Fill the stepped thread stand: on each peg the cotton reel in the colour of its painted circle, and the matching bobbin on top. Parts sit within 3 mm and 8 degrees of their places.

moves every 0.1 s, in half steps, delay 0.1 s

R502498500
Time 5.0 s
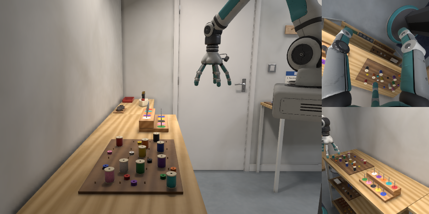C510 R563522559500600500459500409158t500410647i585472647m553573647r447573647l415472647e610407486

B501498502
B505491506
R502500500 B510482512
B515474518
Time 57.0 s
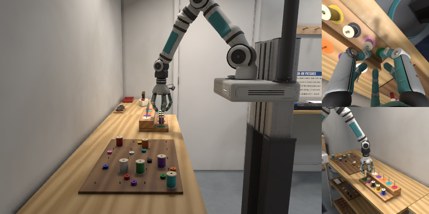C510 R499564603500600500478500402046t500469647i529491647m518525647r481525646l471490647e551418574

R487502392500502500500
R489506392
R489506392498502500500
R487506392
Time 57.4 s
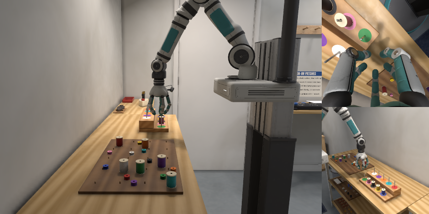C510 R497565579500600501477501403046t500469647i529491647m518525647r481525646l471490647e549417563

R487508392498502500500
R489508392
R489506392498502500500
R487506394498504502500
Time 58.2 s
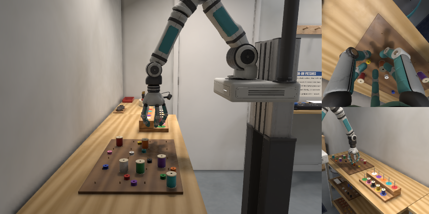C510 R491569530500600501474501404046t500469647i529491647m518525647r481525646l471490647e544420540

R487508394498502500500
R487506396498504500500
R487506394
R489506394498502500500
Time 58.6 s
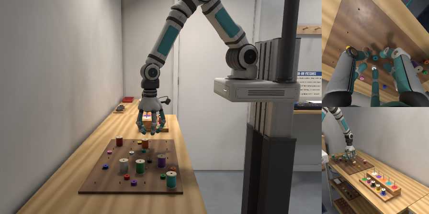C510 R488571505500600501471501404046t500469647i529491647m518525647r481525646l471490647e542425527

R487506394
R487506394498502500500
R487508394
R489506394498502500500
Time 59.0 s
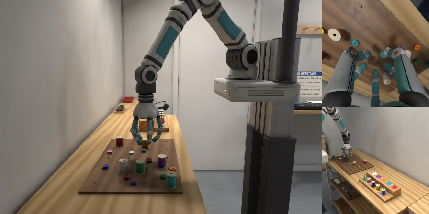C510 R485573481500600501470501405046t500469647i529491647m518525647r481525646l471490647e540432515

R489506396
R490506406498502502500
R492508422
R495510448
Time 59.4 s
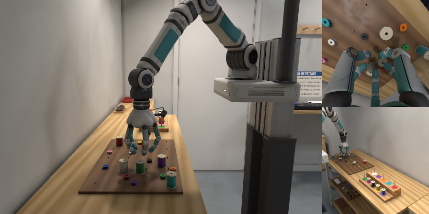C510 R483575459500600500469500405046t500469647i529491647m518525647r481525646l471490647e539440505

R497514472
R500508490
hold
R502498502500500500500
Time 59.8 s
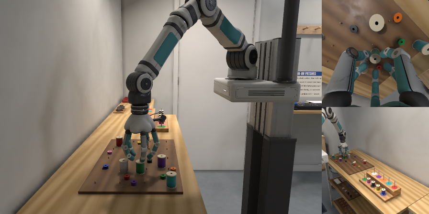C510 R482577455500600500469500405046t500469647i529491647m518525647r481525646l471490647e539443502

R502498502
hold
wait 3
R500496504
hold
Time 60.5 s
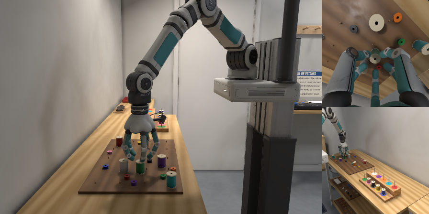C510 R482577455500600500469500405046t500469647i529491647m518525647r481525646l471490647e539443502

hold
hold
R502516502t500504500i497501500m498497500r502498500l503501500
R504532504t500506500i495501500m497495500r502497500l505501500
R504532504r502497500
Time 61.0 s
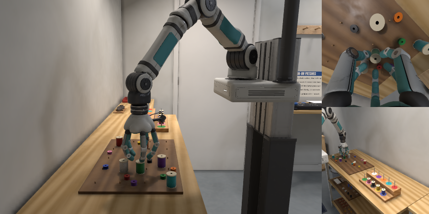C510 R482580456500600500469500405043t500471647i528491647m517524647r482525646l472491647e537445501

R502518502t500506499i495501500m496495499r502497500l505502500
R502508502t500506500i495502500m496495500r502497501l505502500
Rt500505500i495502500r502497500l505502500
Rt500499500i495502500m500500499r503496500l505502500
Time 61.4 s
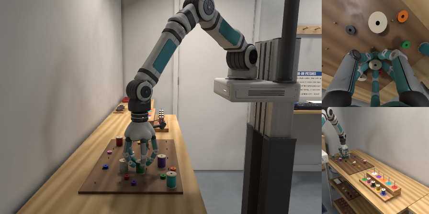C510 R482584456500600500469500405031t500478647i522493647m513519647r484521647l477493647e537447501

R502494502t500498500i495502500m500500499r503495500l501500500
R502480502i495502500r503496500
R502462508t500503499i496501498m497496498r502497498l505502498
R507454534t500508497i491503495m494491496r505493495l511504495
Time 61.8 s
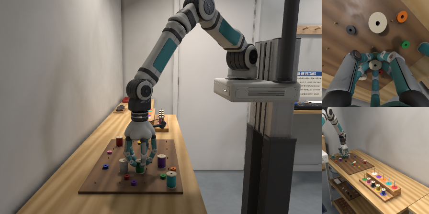C510 R482581456500600500469500405030t500477647i519494648m514519647r486519648l478492647e538444502

R510458564t500511495i486505491m491487493r509489492l516506492
R512470588t500511495i485505491m490487492r509488492l516506491
R516482600t500510495l516506491
R517486604
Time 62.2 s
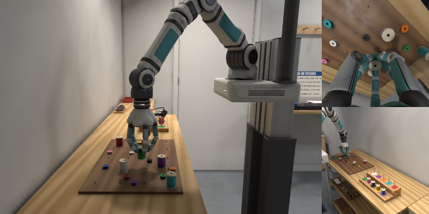C510 R484574471500600500469500405026t500481646i518494646m513517646r487518646l480493647e540434512

R517488604
R517488604
R517488602
R517488602
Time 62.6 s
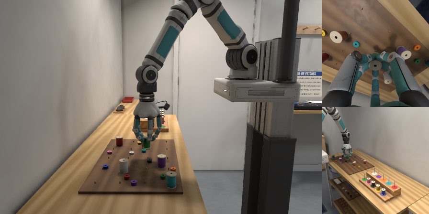C510 R487571494500600500469500405026t500481646i518494646m513517646r487518646l480493647e542426523

R517488604
R515486604
R515486604
R517488604
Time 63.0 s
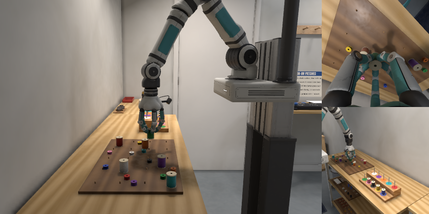C510 R490569517500600500469500405026t500481646i518494646m513517646r487518646l480493647e544421535

R517488604
R517488604
R517488602
R515488602
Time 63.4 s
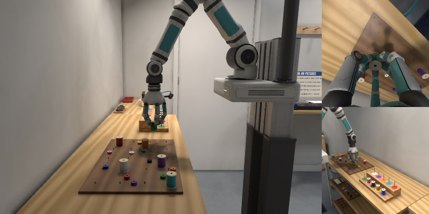C510 R493567540500600500469500405026t500481646i518494646m513517646r487518646l480493647e547417547

R517488604
R515488604i486504492m489488492l515507491
R515488604
R517488604
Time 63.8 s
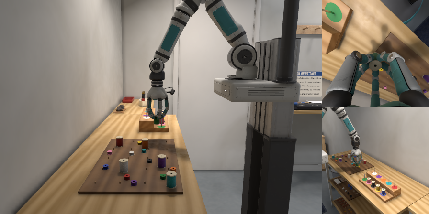C510 R496564563500600500469500405026t500481646i518494646m513517646r487518646l480493646e550415557

R517488602
R517488602
R515488602
R512490592
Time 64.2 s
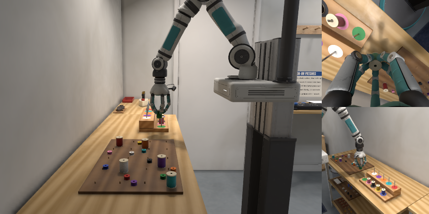C510 R499562586500600500469500405026t500481646i518494646m513517646r487518646l480493646e553415567

R512496576
R509504552
R507508530
R502506514
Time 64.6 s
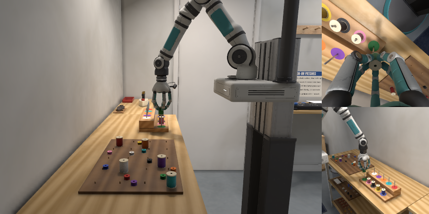C510 R501562600500600500469500405026t500481646i518494646m513517646r487518646l480493646e553417573

hold
hold
hold
hold
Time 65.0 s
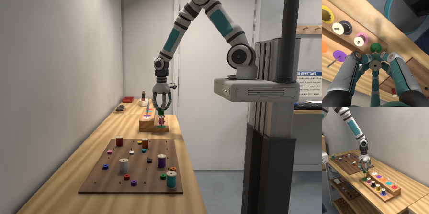C510 R501563601500600500469500405026t500481646i518494646m513517646r487518646l480493646e553417573

R504498498
R504498496
Rm488488491r509489493l515508491
hold
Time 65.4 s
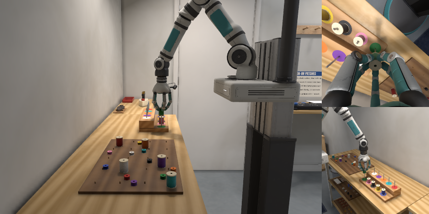C510 R501563601500600500469500405026t500481646i518494646m512517646r487518646l480493646e553417573

hold
R502506502
R504512502i487503493
R504516500
R504520500
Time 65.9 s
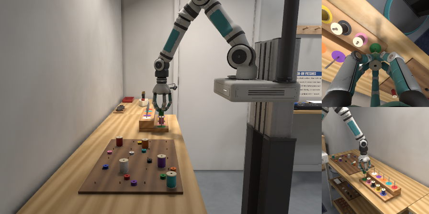C510 R501565601500600500469500405026t500481646i518494646m512517646r487518646l480493646e551418574

R502526500
R502534500
R502540500
R502540500
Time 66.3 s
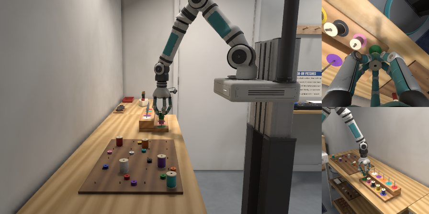C510 R501572601500600500469500405026t500481646i518494646m512517646r487518646l480493646e546423577

R502534500
R502526500
R502516500
R502508500
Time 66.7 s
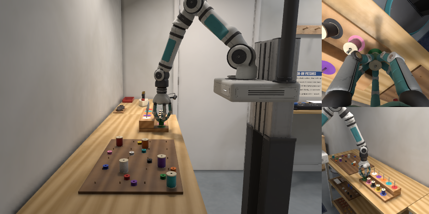C510 R501579601500600500469500405026t500481646i518494646m512517646r487518646l480493646e543426579

hold
R502500500
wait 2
Rt500507496i490503495m490490493r507492495l511506494
Rt500502499i497501499m497497498r502497499l504502498
Rt500499500i501500500m500501500r500501500l499500500
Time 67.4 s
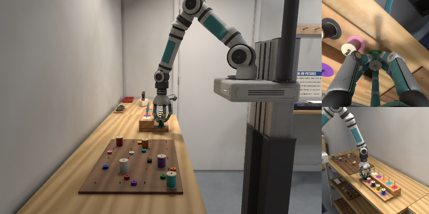C510 R501580601500600500469500405028t500480646i519494647m513518646r486519647l479493647e542427579

hold
Rt500499500m500501500r500500499
Rt500499500i501499500r500500499l499500500
Rt500497500i503499500m502502500r498502500l497499500
Rt500493500i509497500m504506500r496506500l493498500
Rt500492500i509497500m505507500r495507500l493498499
